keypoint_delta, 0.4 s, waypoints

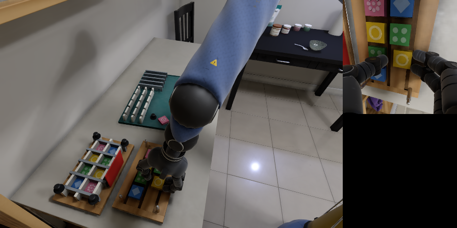R -27 574 279, -22 97 7, 94 23 -25, 45, tips 0 -34 176, 15 33 178, -15 33 178. Base. Camera 623, 2 70 71, 100 -3 0

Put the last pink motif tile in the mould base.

R492500502505501499496499501t500500500i500500500m500500500 B500500500
